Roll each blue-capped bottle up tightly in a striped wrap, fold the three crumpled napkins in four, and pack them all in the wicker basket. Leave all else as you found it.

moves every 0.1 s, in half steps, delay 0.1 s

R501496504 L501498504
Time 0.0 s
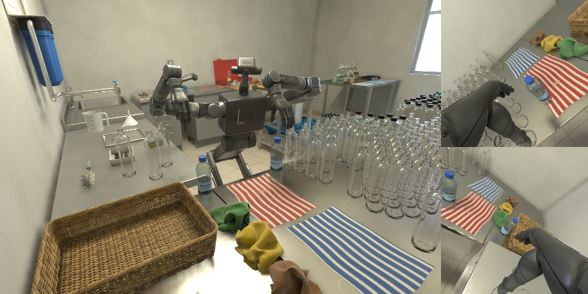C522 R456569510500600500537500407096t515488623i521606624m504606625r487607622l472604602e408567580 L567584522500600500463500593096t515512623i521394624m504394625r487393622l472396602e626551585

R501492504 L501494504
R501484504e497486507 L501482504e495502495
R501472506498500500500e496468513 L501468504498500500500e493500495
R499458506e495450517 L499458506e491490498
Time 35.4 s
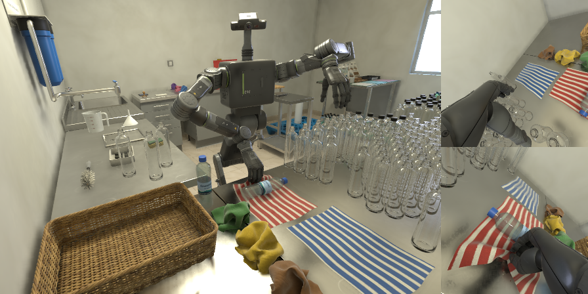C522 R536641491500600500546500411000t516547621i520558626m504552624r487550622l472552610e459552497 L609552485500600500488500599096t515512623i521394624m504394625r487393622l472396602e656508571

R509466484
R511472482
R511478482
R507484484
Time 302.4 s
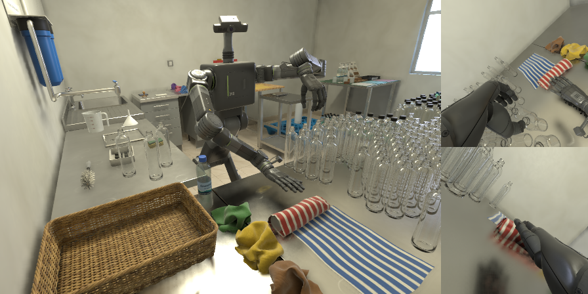C522 R567648464524583449540444427030t556604574i526643597m504654602r482645597l460622585e483574493 L594559501500600500463500593046t515484625i521423625m504422626r487422622l472420609e630528587

hold
R498498500
B504499500
B514497500
B527494500
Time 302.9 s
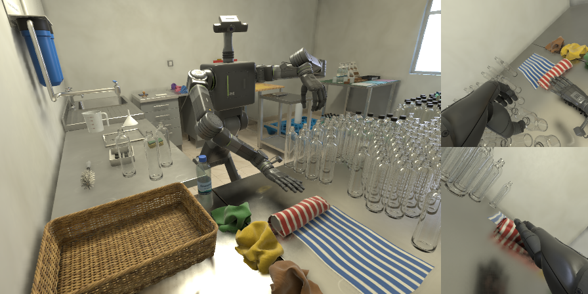C522 R567648463524583449540444427030t556604574i526643597m504654602r482645597l460622585e484574493 L594559501500600500463500593046t515484625i521423625m504422626r487422622l472420609e631528587

B536492500
B537492500
B529494500
B515497500
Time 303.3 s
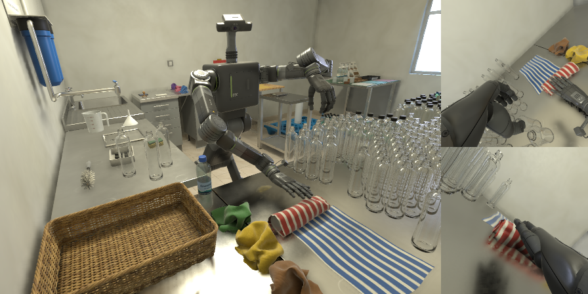C522 R572648450524583450540444427030t556604574i526643597m504654602r482645597l460622585e489574481 L600560488500600500463500593046t515484625i521423625m504422626r487422622l472420609e636528575

hold
hold
hold
hold
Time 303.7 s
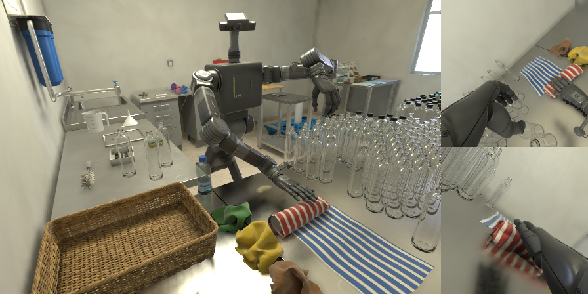C522 R573648448524583449540444427030t556604574i526643597m504654602r482645597l460622585e490574477 L600559486500600500463500593046t515484625i521423625m504422626r487422622l472420609e637527571

hold
hold
hold
hold
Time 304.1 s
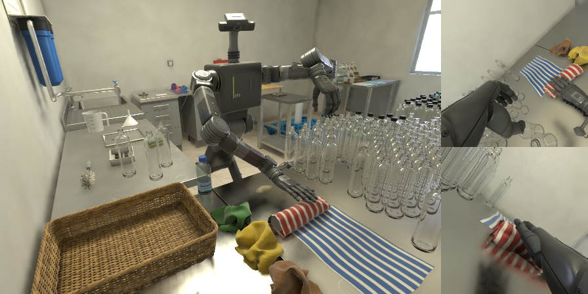C522 R573648447524583450540444427030t556604574i526643597m504654602r482645597l460622585e490574477 L601560485500600501463500593046t515484625i521423625m504422626r487422622l472420609e637528571

hold
hold
R500514500
R500526500
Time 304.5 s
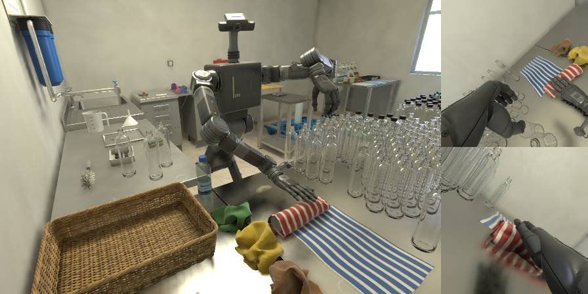C522 R573648448524583449540444427030t556604574i526643597m504654602r482645597l460622585e490574477 L601559485500600500463500593046t515484625i521423625m504422626r487422622l472420609e637528571

R498526502
R498512502
R501506496
R505504487
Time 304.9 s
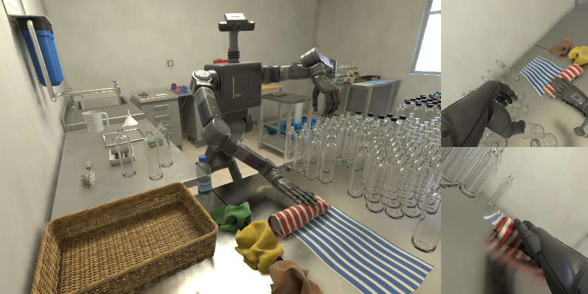C522 R573652447524583449540444427031t556604574i526645595m504654602r482645597l460622585e491577479 L601559485500600500463500593046t515484625i521423625m504422626r487422622l472420609e637528571

R510502480i501498503
R513502475i501497503m500499500
R513502473i501497503l500499502
R513502473i500497503e517494503
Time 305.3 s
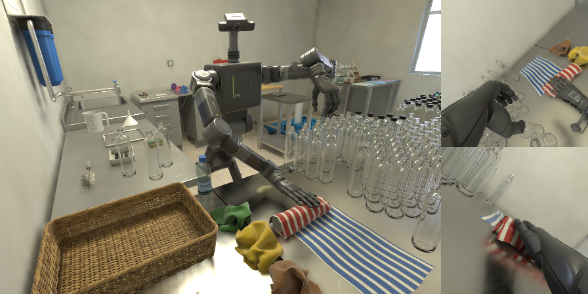C522 R575652443524582448539443428030t556604574i527645596m504653602r482645597l460624583e493577480 L601559485500600500463500593046t515484625i521423625m504422626r487422622l472420609e637528571

R513502473i500498503e519494502
R513502473l500496505
R513502475
R513502475
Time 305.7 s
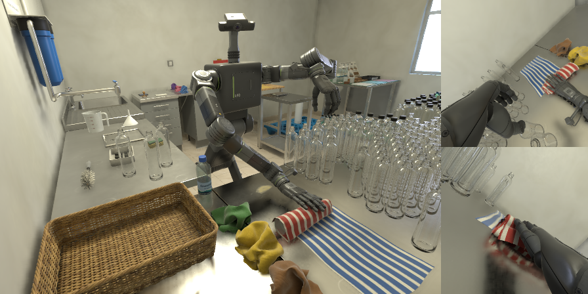C522 R578652438524582448540443428029t556604574i527643597m504653602r482645597l460625583e496576480 L601559485500600500463500593046t515484625i521423625m504422626r487422622l472420609e637528571

R513504475l500496504
R513504475i500499501l500496504
R511504475
R511504475
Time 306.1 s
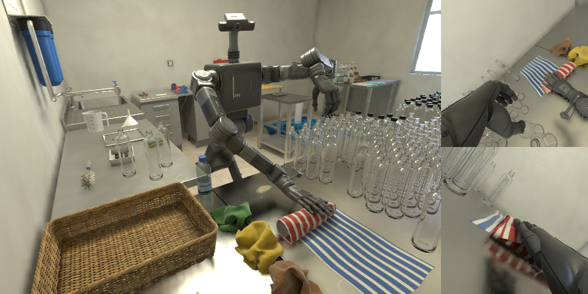C522 R581652432524582449540443428029t556604574i527643598m504653602r482645597l460622585e499577481 L601559485500600500463500593046t515484625i521423625m504422626r487422622l472420609e637528571

R513502473i500499500
R513502473i500500499l500499502
R510502478i500501499
R507502484l500499501
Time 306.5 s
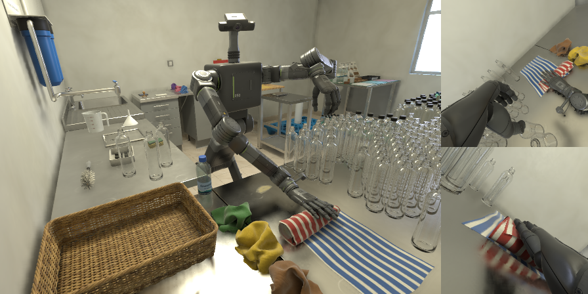C522 R584652426523583449540444428029t556604574i527642598m504653602r482645597l460622586e503577483 L601559485500600500463500593046t515484625i521423625m504422626r487422622l472420609e637528571

R505502493l501498502
hold
R498502500
Rl501500500
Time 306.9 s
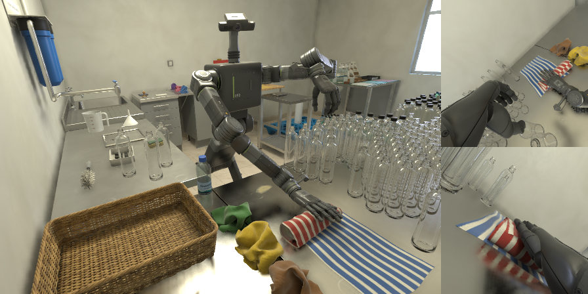C522 R586652424523583449540444427029t556604574i527643597m504653602r482645597l460621587e505578485 L601559485500600500463500593046t515484625i521423625m504422626r487422622l472420609e637528571

Rl500500499
hold
Rl499501500
hold
R496496503l500501500
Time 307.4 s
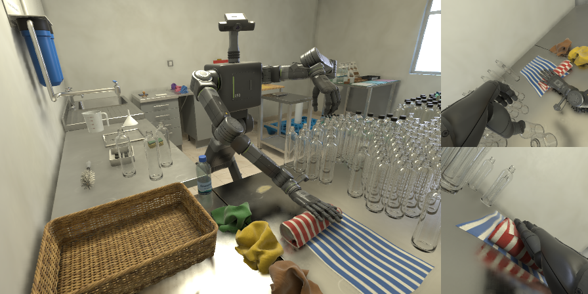C522 R586652424524583449540444427029t556604574i527643597m504653602r482645597l460624584e505578485 L601559485500600500463500593046t515484625i521423625m504422626r487422622l472420609e637528571

R497488505l500499500e496486489
R496482509l500500499
R491476516l500499500
R485480526l500500501
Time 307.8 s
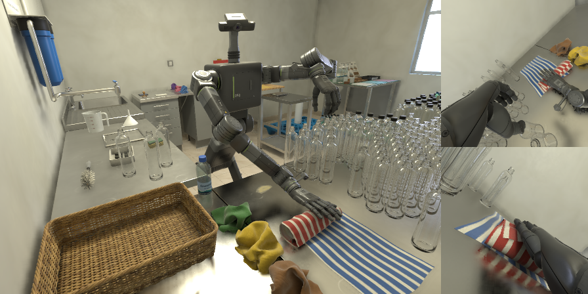C522 R585650425524583449540444427029t556604574i527643597m504653602r482645597l460623584e504576483 L601560485500600500463500593046t515484625i521423625m504422626r487422622l472420609e637528571

R482486530
R482494532
R482498534l500500499
R484502532
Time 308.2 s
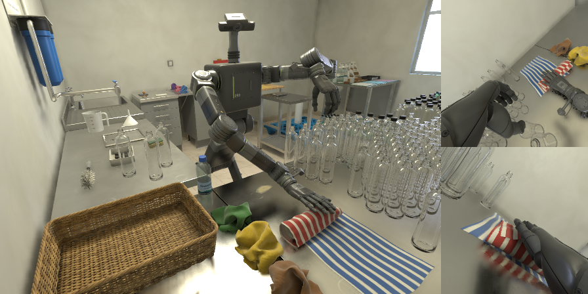C522 R582648431524583449540444427029t556604574i527643597m504653602r482645597l460623585e499574479 L601559485500600500463500593046t515484625i521423625m504422626r487422622l472420609e637528571

R485506527l500501498
R489504518l500501498e498500498
R494502509
hold
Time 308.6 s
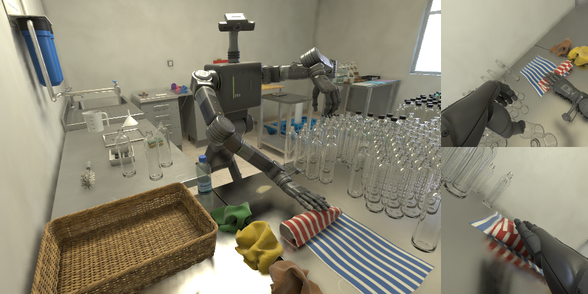C522 R579649435524583449540444427029t556604574i527643597m504653602r482645597l461621587e496575479 L601559485500600500463500593046t515484625i521423625m504422626r487422622l472420609e637528571

hold
Rl499502498
hold
Rl500502497
Rl500502498
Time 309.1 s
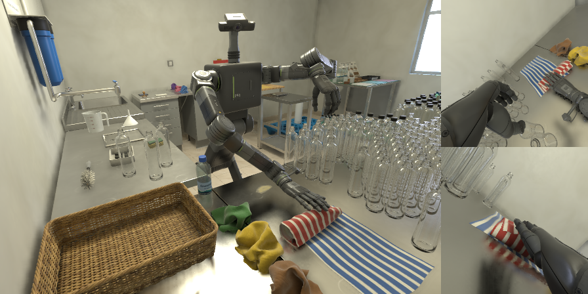C522 R580649435524583449540444427029t556604574i527643597m504653602r482645597l460622586e496574479 L601559485500600500463500593046t515484625i521423625m504422626r487422622l472420609e637528571

Rl500501499
Rl500499500
Rl500499500
R498496502l500499500
